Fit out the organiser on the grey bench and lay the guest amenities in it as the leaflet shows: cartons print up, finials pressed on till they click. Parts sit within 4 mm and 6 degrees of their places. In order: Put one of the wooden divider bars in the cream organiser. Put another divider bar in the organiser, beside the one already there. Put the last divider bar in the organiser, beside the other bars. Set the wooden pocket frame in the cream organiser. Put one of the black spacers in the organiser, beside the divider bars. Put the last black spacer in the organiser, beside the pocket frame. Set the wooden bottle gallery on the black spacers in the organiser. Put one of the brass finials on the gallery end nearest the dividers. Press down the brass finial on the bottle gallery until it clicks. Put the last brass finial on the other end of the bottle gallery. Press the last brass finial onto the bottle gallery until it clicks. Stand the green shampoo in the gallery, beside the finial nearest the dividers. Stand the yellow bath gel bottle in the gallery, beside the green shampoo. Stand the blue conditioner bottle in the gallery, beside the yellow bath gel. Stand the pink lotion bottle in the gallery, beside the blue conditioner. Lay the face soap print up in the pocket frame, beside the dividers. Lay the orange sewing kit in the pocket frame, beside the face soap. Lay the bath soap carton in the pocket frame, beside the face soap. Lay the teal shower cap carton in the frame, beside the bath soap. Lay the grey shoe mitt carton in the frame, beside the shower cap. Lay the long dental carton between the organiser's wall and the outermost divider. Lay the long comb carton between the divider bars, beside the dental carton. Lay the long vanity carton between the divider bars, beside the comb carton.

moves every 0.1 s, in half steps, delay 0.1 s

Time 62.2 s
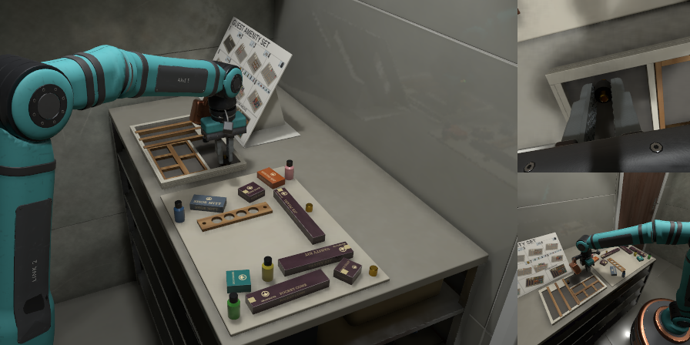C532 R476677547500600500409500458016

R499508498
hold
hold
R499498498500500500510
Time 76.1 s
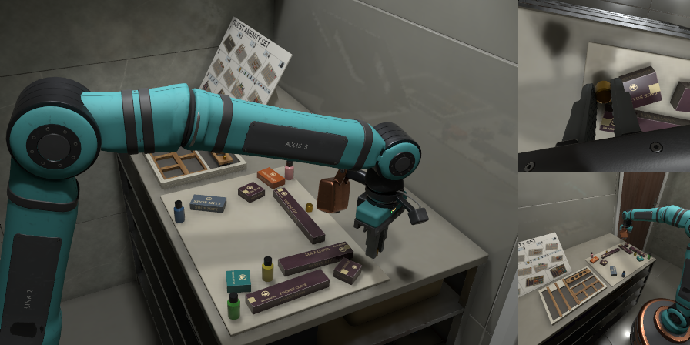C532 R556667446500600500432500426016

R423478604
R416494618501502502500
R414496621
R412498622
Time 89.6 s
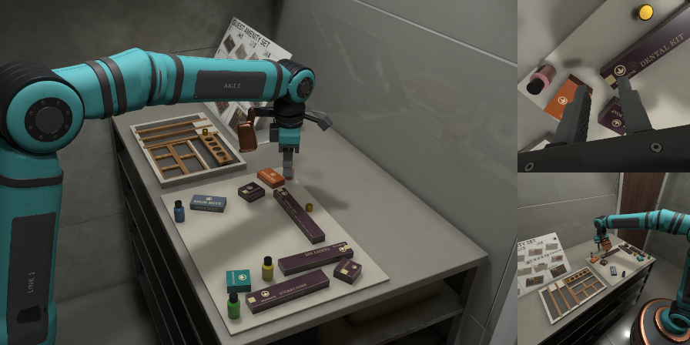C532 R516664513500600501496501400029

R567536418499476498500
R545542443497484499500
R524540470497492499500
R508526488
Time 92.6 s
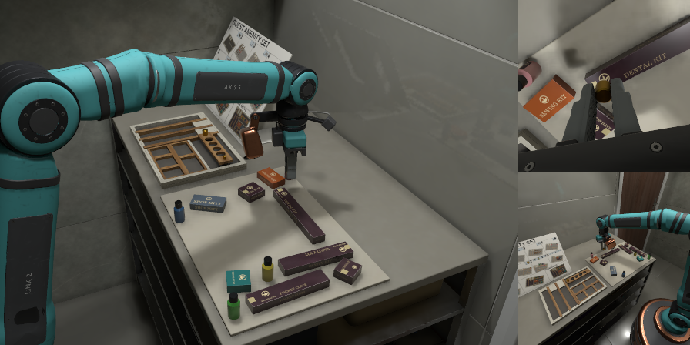C532 R515663510500600499512499401016

R401498588503504501500
R401498588
R399498588
R401498588500502500500
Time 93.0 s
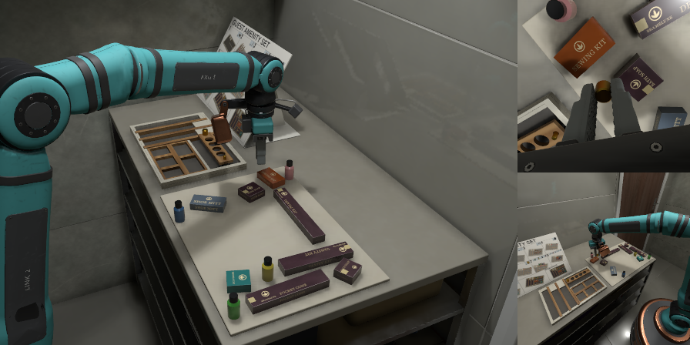C532 R498663527500600500510500400016

R403504587
R409510582501502502500
R435524557
R464532531
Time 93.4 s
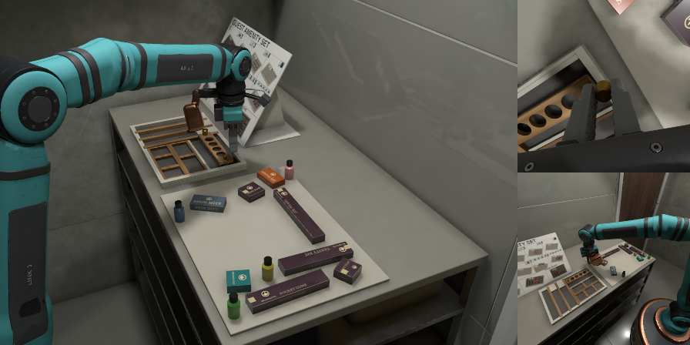C532 R480664543501600499509499400016

R487526510
hold
hold
hold
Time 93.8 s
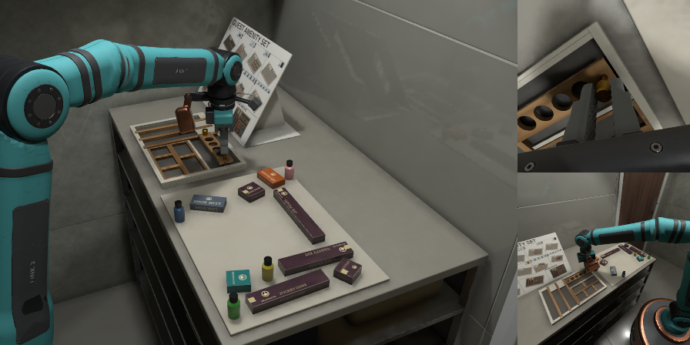C532 R476669547500600500509500400016

R499502498
R499506498
R499510498
R499508498
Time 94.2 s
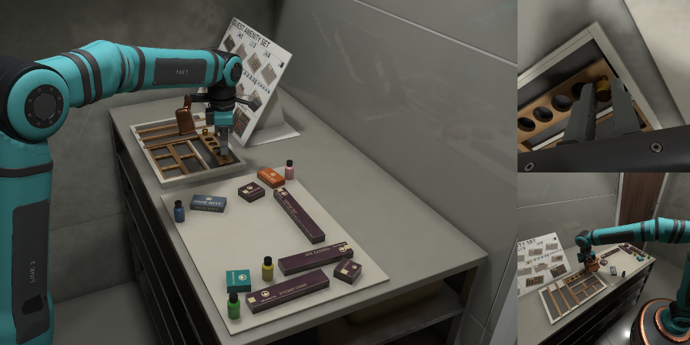C532 R476670547500600500509500400016

R499508498
R499508498
R498510496
R498510496
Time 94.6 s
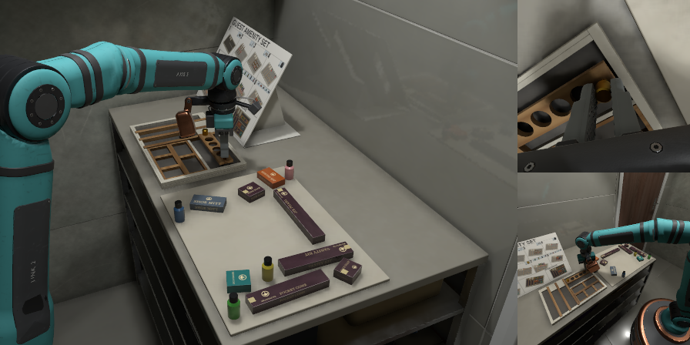C532 R476672547500600500509500400016

R499510498
hold
hold
hold
R499496498502500499510
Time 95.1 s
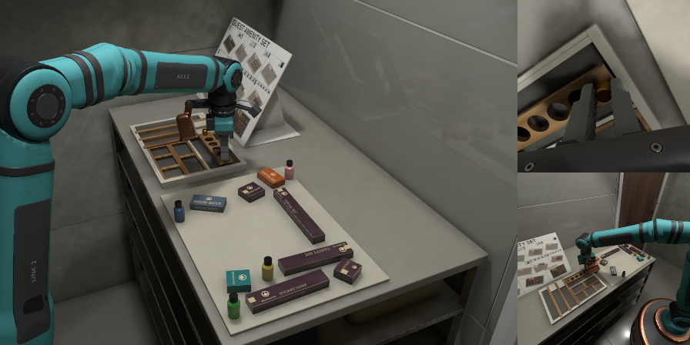C532 R476674547500600500509500400016

R499496498502500499507
hold
hold
R499502498
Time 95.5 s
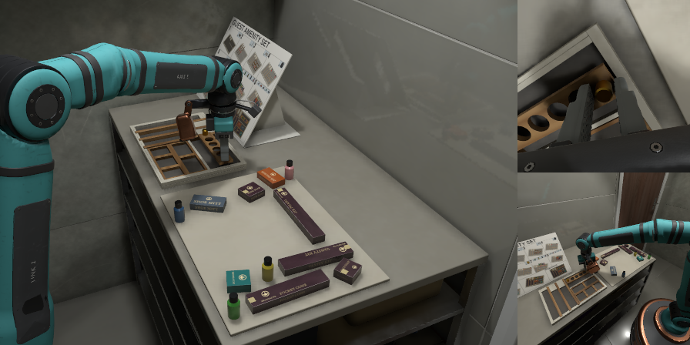C532 R476674547500600500509500400023

R499510498
hold
R499498498
R498488496
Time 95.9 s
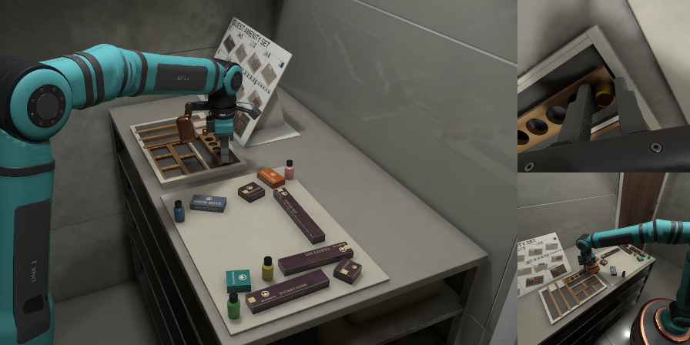C532 R476675547500600500509500400023

hold
R499492498500500500477
hold
hold
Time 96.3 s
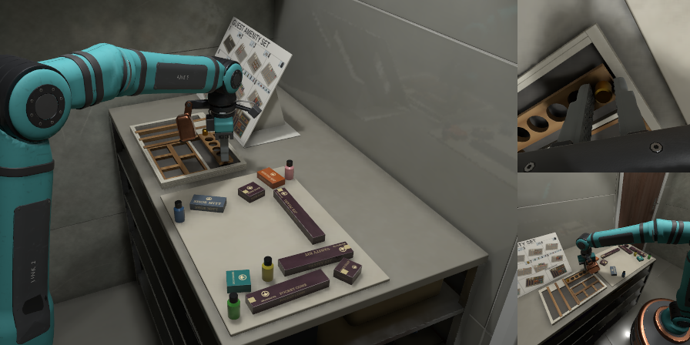C532 R476674547500600500509500400016

hold
R499500498
R499506498
R499512498
R499520498
R499526498
R499526498
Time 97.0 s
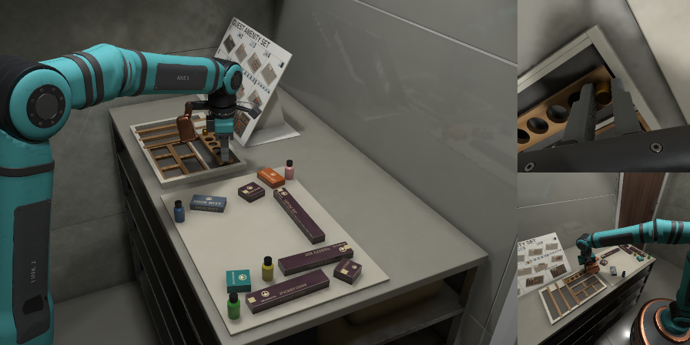C532 R476675547500600501509501400016

R499526498
hold
R499520498
R499512498
R499504498
R499496498
R499492498
hold
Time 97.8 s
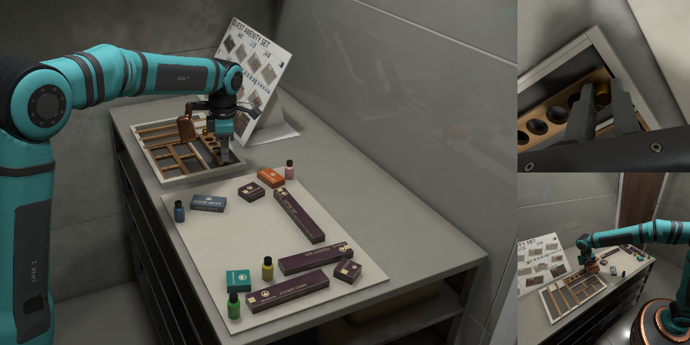C532 R476675547500600500509500400016

R498492496502500499510
R498494496500500500508
hold
R499498498
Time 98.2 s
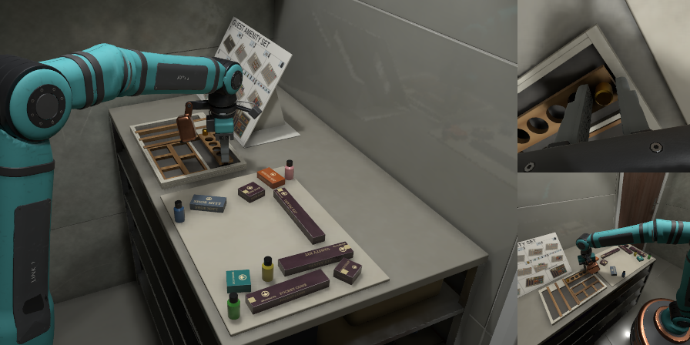C532 R476674547500600500509500400024

R499504498
R499512498
R499518498
R499522498
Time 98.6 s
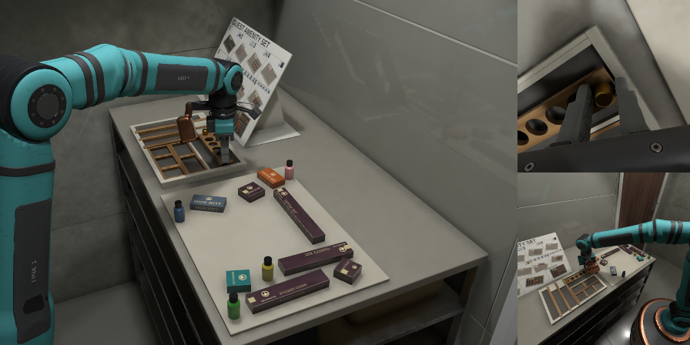C532 R476675547500600500509500400024

R499526498
hold
R499526498498500501476
hold
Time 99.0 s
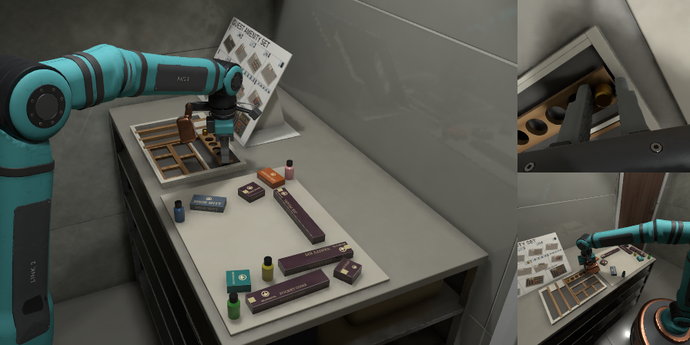C532 R476675547500600501509501400024

hold
R497526499
R497524499
R497520499
R497520499500500500500
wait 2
R497508499
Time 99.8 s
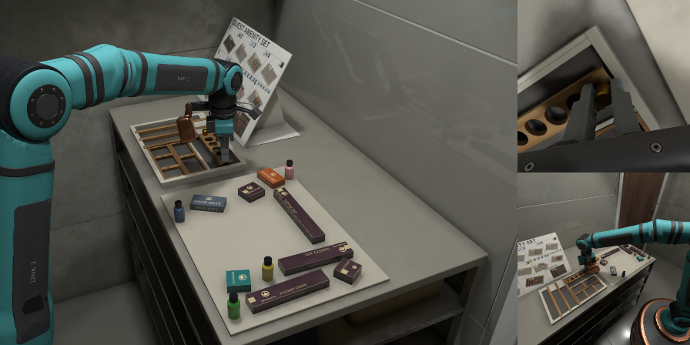C532 R476675547500600500509500400016

R497500499
R497498499
R497498499500500500510
R498498496500500500507
hold
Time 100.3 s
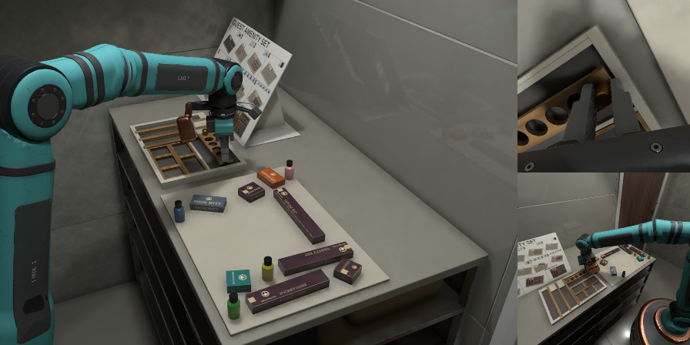C532 R476675547500600500509500400017

hold
R499494498
R499482498
R499468498
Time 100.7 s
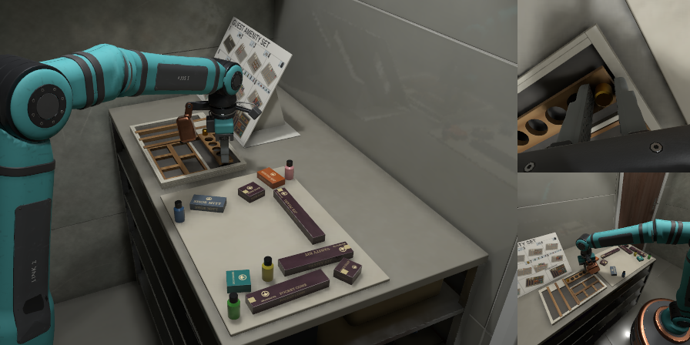C532 R476675547500600500509500400023

R498464496
R498470496
R498482496
R499490498500500500477
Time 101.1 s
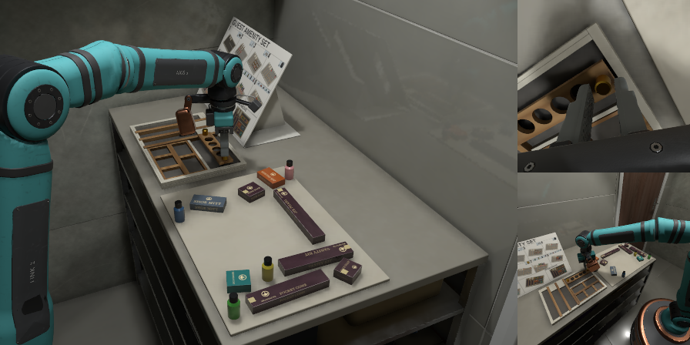C532 R476670547500600500509500400023

hold
hold
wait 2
R497502499
R497508499
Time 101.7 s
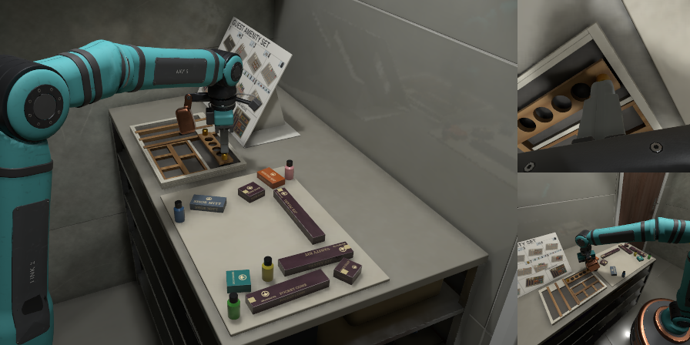C532 R476669547500600500509500400000

R499514498
R499516498
R499518498
R499522498
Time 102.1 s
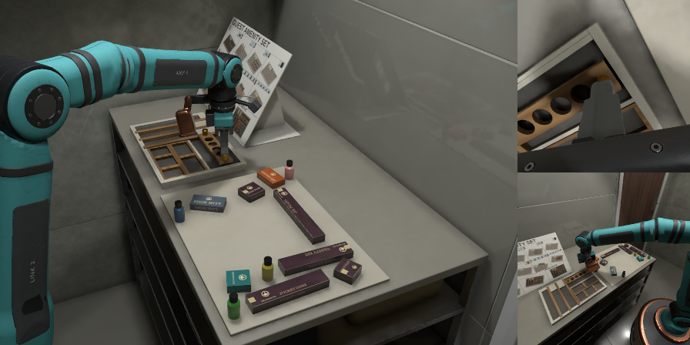C532 R476671547500600500509500400000

R499522498
R499520498
R499514498
R499504498
R499496498
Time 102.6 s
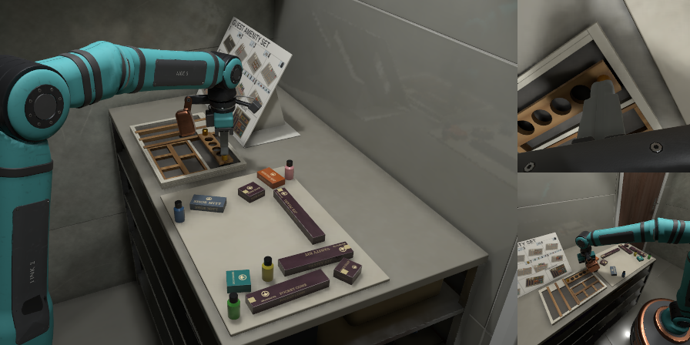C532 R476671547500600500509500400000

R499490498
R499488498
R498488496502500499524
hold
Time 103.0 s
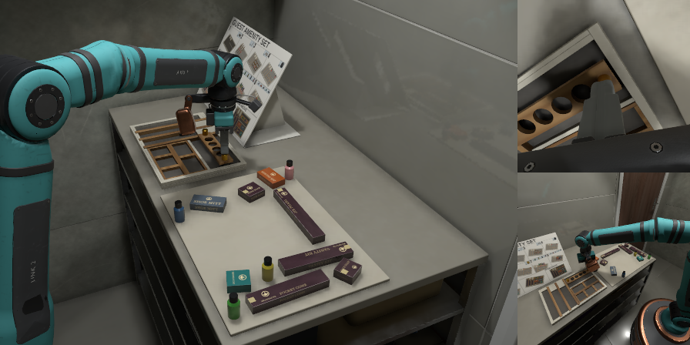C532 R476670547500600500509500400000

hold
hold
R498500496
R498508496
R499516498
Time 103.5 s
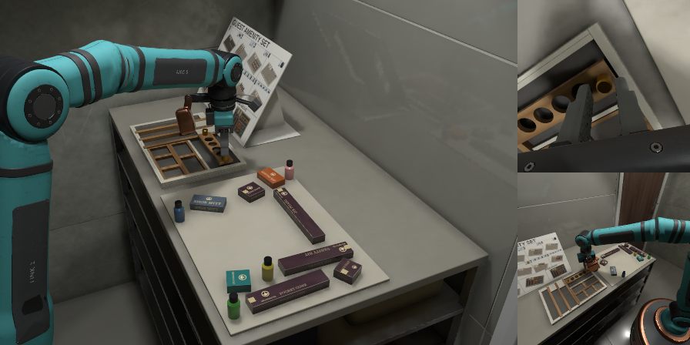C532 R476670547500600500509500400024

R499518498
R499516498
R499510498
R499504498500500500476
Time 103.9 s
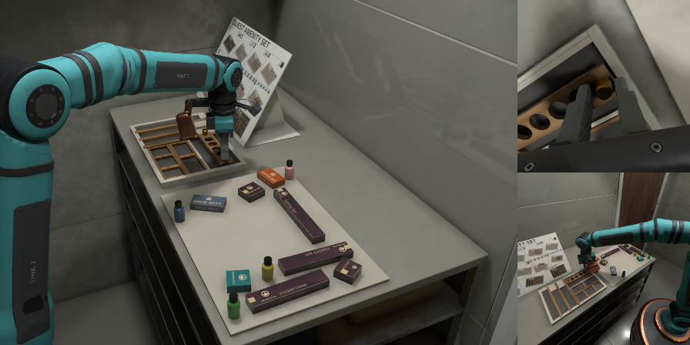C532 R476673547500600500509500400024

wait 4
R499492498
R499490498
hold
hold
R499494498
R499496498500500500510
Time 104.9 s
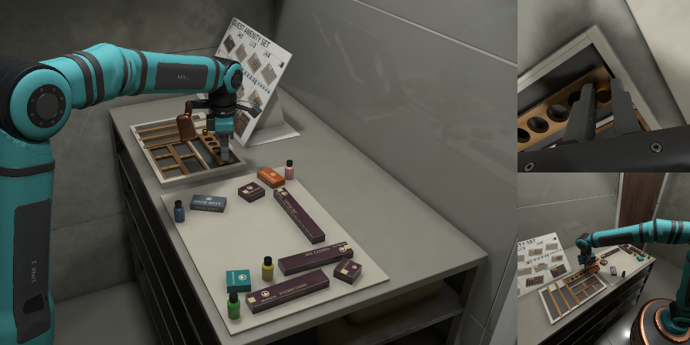C532 R476674547500600500509500400016

R499496498500500500505
R499496498
R499484498
R498466496
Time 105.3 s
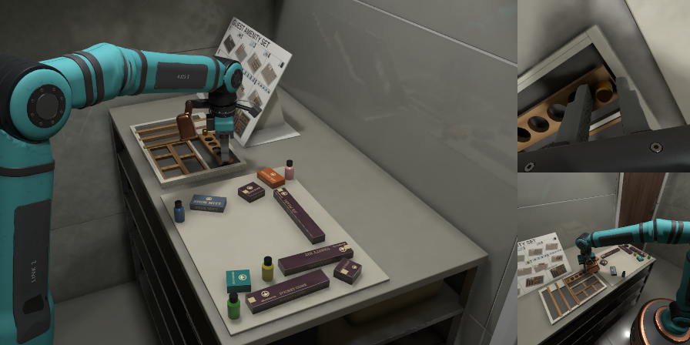C532 R476674547500600500509500400026

R498442486502502499500
R499430468
R505434437500504500500
R507450407500506500500
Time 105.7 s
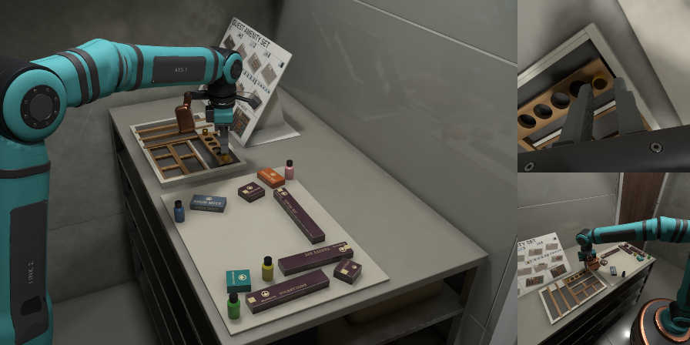C532 R476665545500600501508501400021

R508470385500508500500
R508484374500508500507
R509494371498508501500
R511498371497508499500
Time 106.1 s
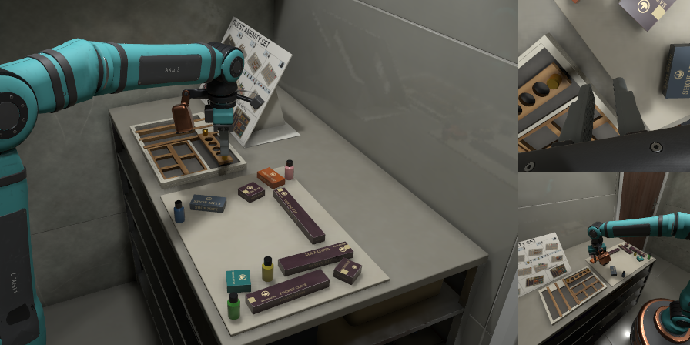C532 R477659526500600501504501400026

R510498369497508499500
R510498369499508498500
R510498369500508500500
R511498371500508500500
